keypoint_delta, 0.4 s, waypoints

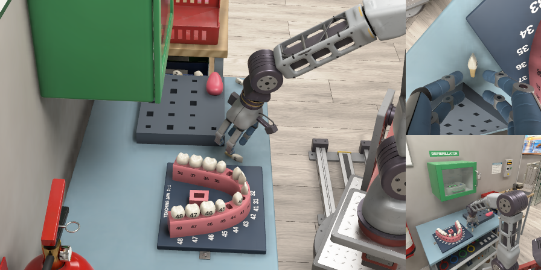R 102 1046 1364, -24 95 19, -63 0 -78, 30, tips 18 -23 147, 18 22 147, -18 23 147, -18 -23 146. Base. Camera 1100, 2 60 80, 100 -3 0

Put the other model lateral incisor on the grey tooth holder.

R500524500496501496504501503t500504500i500496500m500497500r500504500 B500500500
